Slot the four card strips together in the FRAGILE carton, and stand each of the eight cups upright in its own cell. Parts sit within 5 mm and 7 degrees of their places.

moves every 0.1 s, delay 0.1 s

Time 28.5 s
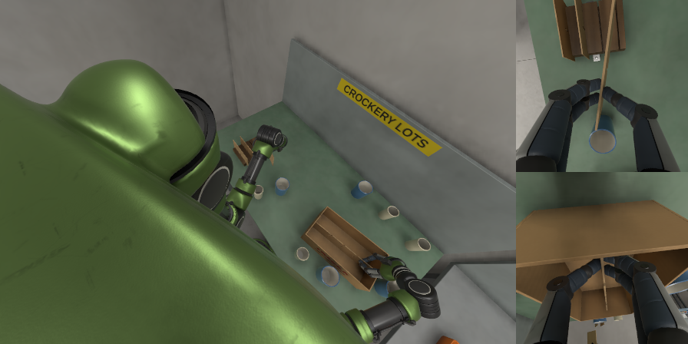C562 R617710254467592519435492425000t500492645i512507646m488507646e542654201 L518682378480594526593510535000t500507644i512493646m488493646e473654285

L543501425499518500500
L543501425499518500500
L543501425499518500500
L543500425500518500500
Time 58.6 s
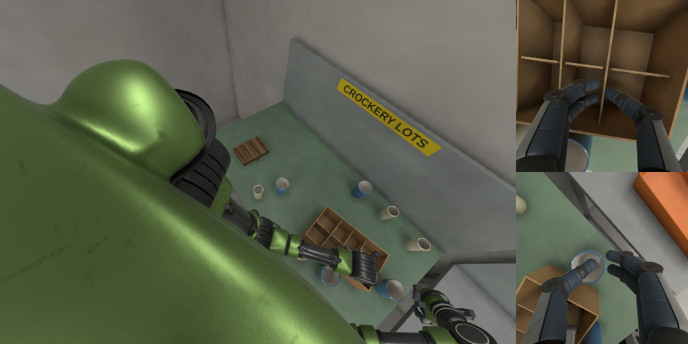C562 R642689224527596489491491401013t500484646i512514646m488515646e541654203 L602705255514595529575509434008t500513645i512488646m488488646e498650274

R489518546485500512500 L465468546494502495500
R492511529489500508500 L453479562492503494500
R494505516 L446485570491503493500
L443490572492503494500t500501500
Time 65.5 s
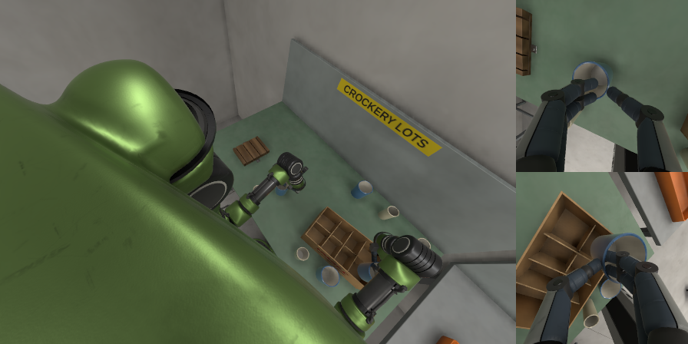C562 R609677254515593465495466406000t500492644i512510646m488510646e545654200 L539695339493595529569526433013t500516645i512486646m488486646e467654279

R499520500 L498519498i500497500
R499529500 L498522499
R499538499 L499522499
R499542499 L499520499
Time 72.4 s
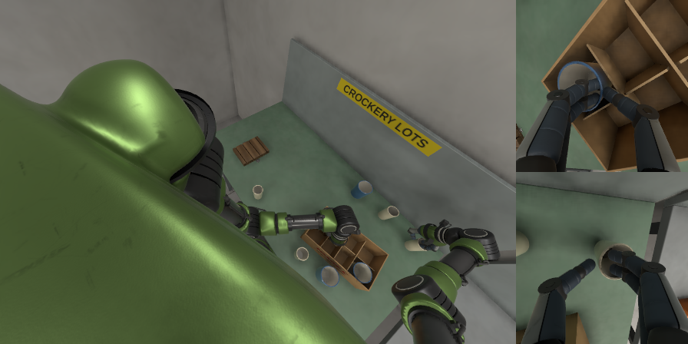C562 R682707276525597493565478427019t500482646i512517647m488518647e603631230 L584706289516592536503536407000t500509644i512491646m488491646e488652283

hold
hold
R498498500
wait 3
Rt500505500i500494500m500494500 L499500500t500491496i500511495m500508496
Lt500499500i500501500m500501500
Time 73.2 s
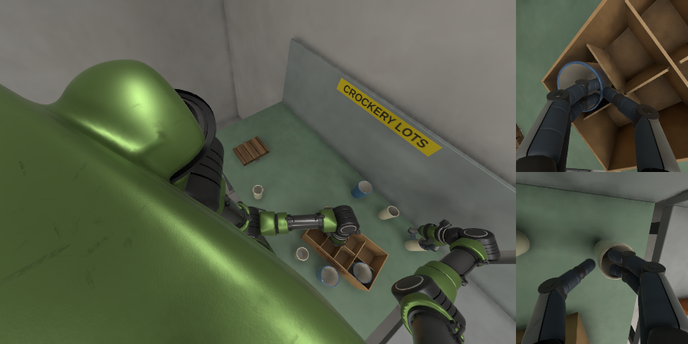C562 R682707276525597493565478427018t500482646i512517647m488518647e603631230 L584706289516592536502536407000t500509644i512491646m488491646e488652283

Rt500505500i500494500m500494500 Lt500501500i500499500m500499500
Rt500505500i500494500m500494500 L498498500t500502500i500498500m500498500
Rt500505500i500494500m500494500 L498492500
Rt500500499i500496499m500493499 L498484500500499500500t500502500
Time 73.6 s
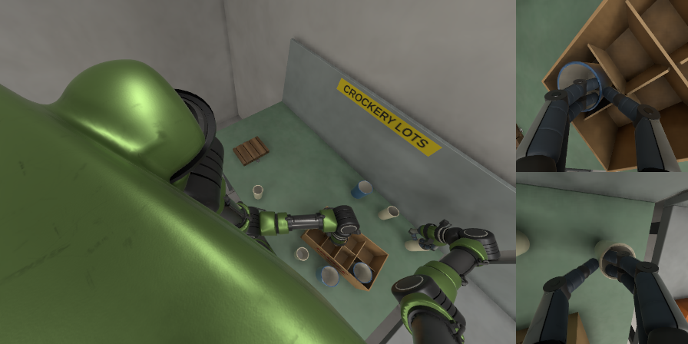C562 R682707276525597493565478427006t500488646i512511647m488511647e603631230 L584705289516592536502536407005t500510644i512488647m488488646e488652283

Rt500505498i500495498m500495498 L496471502499497499500i500500499
Rt500514493i500489495m500490495 L491463505498494499500
Rt500523488i500484492m500485492 L478464514496485498500i500498500
Rt500524487i500481490m500483491 L465471523493475497500t500501500m500499500
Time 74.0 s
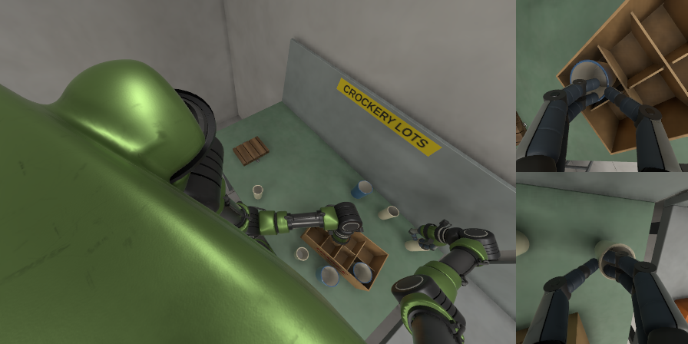C562 R682707276525597493565478427003t500489645i512509647m488508647e603631230 L583697290515592536506535407007t500512644i512488646m488488646e488652283

L453482531491466496500t500502501
R498497500t500522489 L446489535490461496500
R498490500i500482491 L443494537490458496500m500499501
R499481500 L442496537490457496500
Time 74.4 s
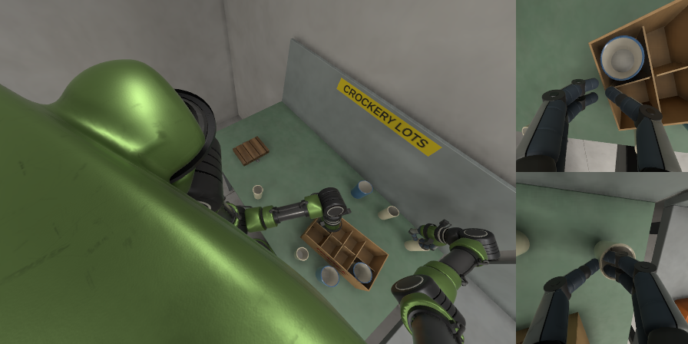C562 R682707276525597493565478427002t500490644i512508647m488508647e603631230 L569691299507595531540526412010t500514645i512487647m488488646e477654283

R499466500 L442498537491456497500t500501500
R497453500 L442499537492456498500
R489440499499503499500 L443501538494456499500
R478435497499507499500 L443502538495456500500
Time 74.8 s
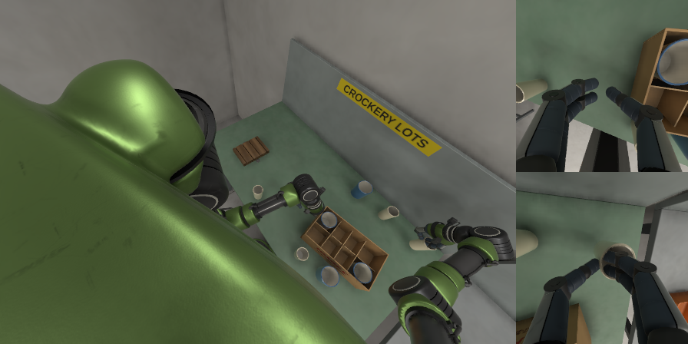C562 R682697276525597493565478427002t500490644i512508647m488508647e602632229 L551691311498598522577516438011t500515645i512487647m488487647e462654279

R459443495499513499500 L442504538497456501500
R441458492499519500500 L442505538498456502500
R427475490499523500500 L442506537499456503500
R420487489499526500500 L442507538500456504500
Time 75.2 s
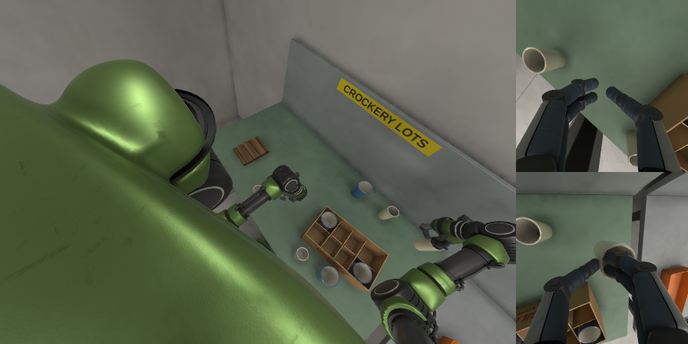C562 R670680275525596489554477419002t500490644i512508647m488508647e593639227 L533692323488598513597514480011t500515645i512487647m488487647e454652271

R418494488499527500500 L443508538501456505500
R417497489499527500500 L444508537502457506500
R417498489498527500500 L449508534502461506500
R417499489498527500500 L457507528502467506500
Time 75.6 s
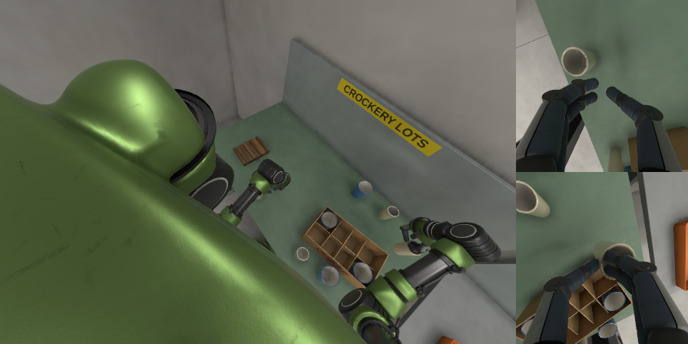C562 R645678271521596481528476407002t500490644i512508647m488508647e574649220 L516694334479598505594519527011t500515645i512487647m488487647e453651264

R417499488498527500500 L471505519502478504500
R418499488499527500500
R420498488499527500500
R425498489499525500500
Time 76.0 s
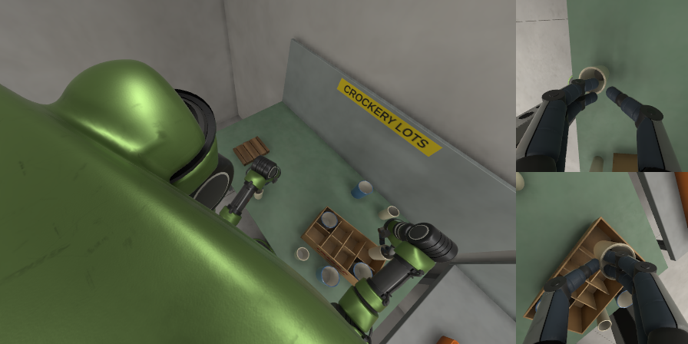C562 R619678267515596474500474403002t500490644i512508647m488508647e556653210 L507696340475597501584522549011t500515645i512487647m488487647e456651261

R436498490499522500500 L499500500500500501500
R449499492499517501500
R467499494500511501500
R482500497500506501500
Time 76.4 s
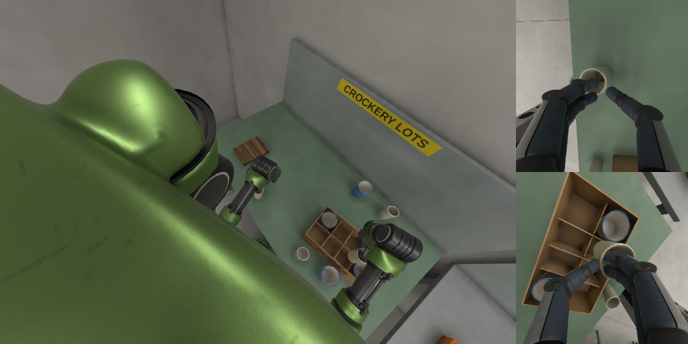C562 R599678265509595471478473406002t500490644i512508647m488508647e546654200 L507696341474596501584522549011t500515645i512487647m488487647e457651262

hold
L499499499
hold
hold
hold
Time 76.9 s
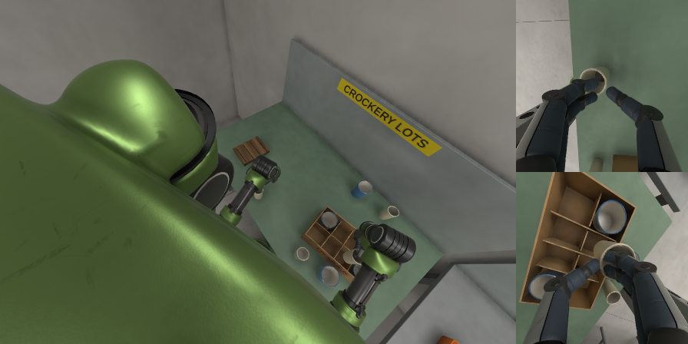C562 R596678264507595471475473407002t500490644i512508647m488508647e545654198 L507696341473596501584523549011t500515645i512487647m488487647e457651262

hold
R500499499
R500500498
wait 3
R500504499501500499500 L498506498t500504500i500496500m500496500
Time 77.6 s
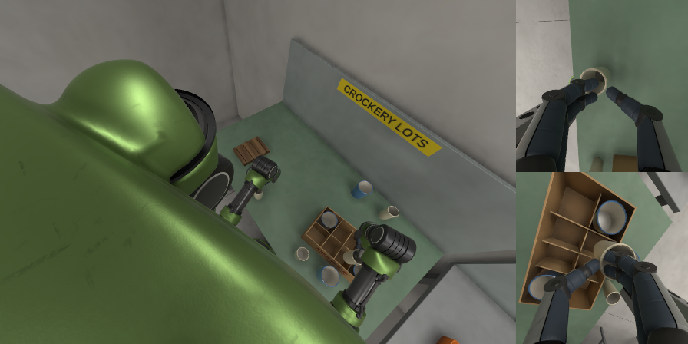C562 R597678264507595471475473407002t500490644i512508647m488508647e545654198 L507696341473596501584523549011t500515645i512487647m488487647e457651262

R501510499502500499500 L496512496
R501520498 L496519496
R500530498 L497522497
R499538498 L498522498
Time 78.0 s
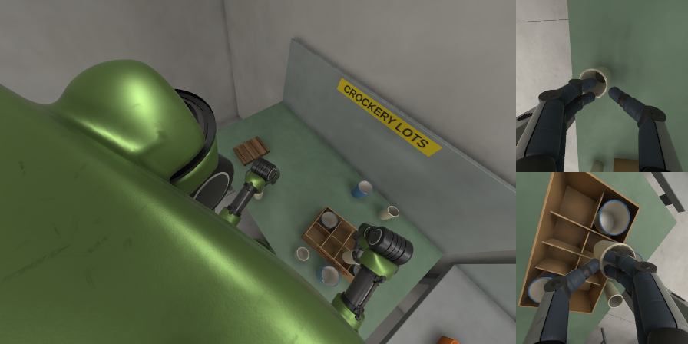C562 R597682264508596472475475407002t500490644i512508647m488508647e544654196 L506700340473596501584523549018t500518645i512483647m488483647e456650261

R499543499 L499520499
R499544499 L499515499
R499542499t500521490i500481491m500482491 L500511500
R500536499
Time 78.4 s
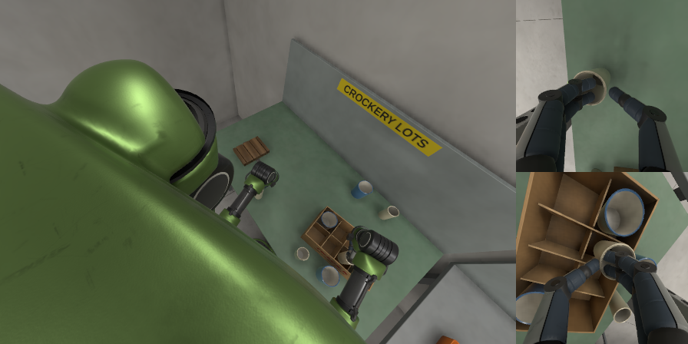C562 R597695264507596472475474407002t500490644i512508647m488508647e541653193 L506706340473596501584523549019t500519645i512483647m488483647e455650260

R500529499
R499522499
R499516499
hold
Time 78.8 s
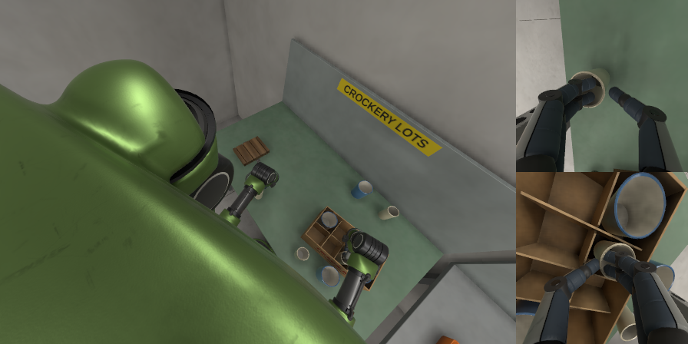C562 R597705264508596472475475407002t500490645i512509647m488508647e540653192 L506707340473596501584523549019t500519645i512483647m488483647e455650260

hold
hold
hold
R500501499t500511496i500490496m500491496 Lt500495500i500505500m500506500
Rt500499500i500499500m500499500
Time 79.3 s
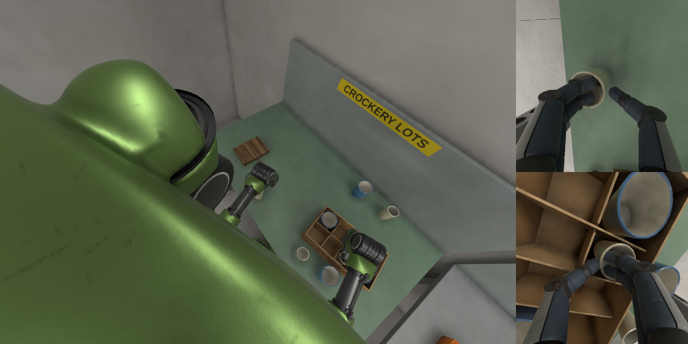C562 R597706264508596472475475406002t500490645i512509647m488508647e540653191 L506707340474596501584523549018t500518645i512483647m488483647e456650260

Rt500499500i500501500m500501500 Lt500495500i500505500m500506500
R499499499t500498500i500502500m500503500 Lt500495500i500505500m500506500
R499493499t500497500i500503500m500504500 Lt500495500i500505500m500506500
R499485499501499500500i500503500 Lt500501500i500505500m500501499
